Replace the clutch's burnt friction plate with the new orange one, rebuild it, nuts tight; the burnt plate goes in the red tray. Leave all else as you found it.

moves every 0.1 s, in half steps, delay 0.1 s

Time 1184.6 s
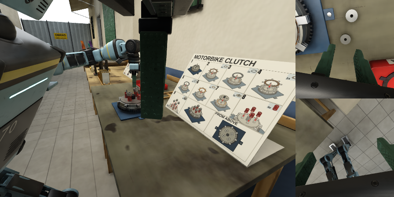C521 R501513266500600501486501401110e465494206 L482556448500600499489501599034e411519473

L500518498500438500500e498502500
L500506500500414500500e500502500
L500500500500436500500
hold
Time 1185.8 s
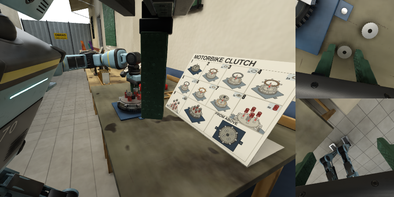C521 R501513266500600501486501401110e466494206 L482571448500600500439500580034e409522473

L500502500
L500500500502500500476
L500500500
hold
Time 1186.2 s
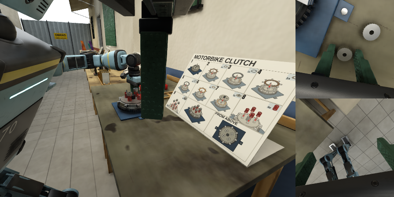C521 R501513266500600501486501401110e466494206 L482573449500600500439500580030e409523473

hold
hold
hold
L500480500500484500500
L500458500500470500500
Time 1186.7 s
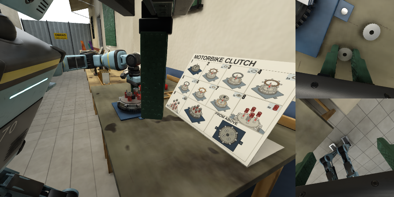C521 R501513266500600501486501401110e466494206 L482572448500600500438499579024e409523473

L502434500500464500500
L502418498500464500500e506472499
L501408492500464500500
L504408481500464500500
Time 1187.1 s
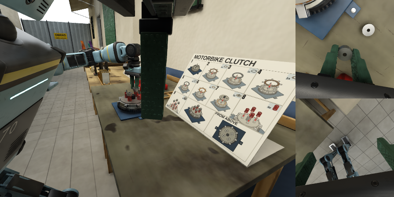C521 R501513266500600501486501401110e466494206 L483557448500600500420500560024e410519473

L511430453500464500500
L517456426500466502500
L521480409500466502500
L522494403500464500500e558484474
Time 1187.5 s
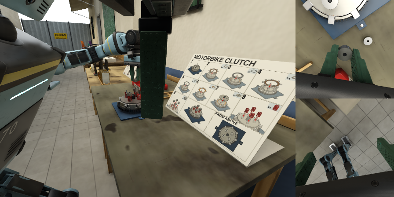C521 R501513266500600501486501401110e466494206 L485544436500600500407500537024e418514470

L520500401500464500500e556478472
Re498498498 L520500403500464500500e553472469
L519504412500464500500e551478467
L517508426500464500500
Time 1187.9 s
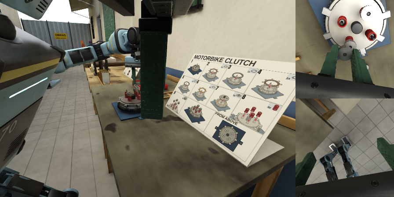C521 R501513266500600501486501401110e465494206 L490544416500600501401500511024e431509464

L510516455498464498500
L504526483498458500500
L500520498500432500500
L500506500502404500500e498494500
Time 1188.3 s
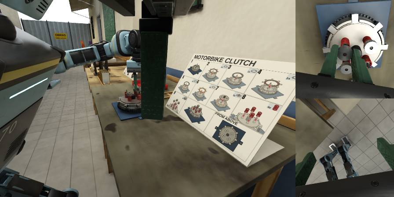C521 R501513266500600501486501401110e465494206 L492548407500600500402500479024e437509460

L500500500502390500500
L500498500500388500500
L500500500500388500500e494490503
L500500500500388500500
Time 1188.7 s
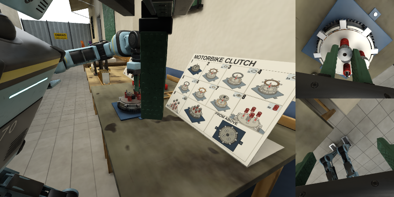C521 R501513266500600501486501401110e465494206 L492548407500600500447500415024e437508460

L500500500500388500500
L500500500500388500500e496488500
L500498500502386500500
L500498500502388500500
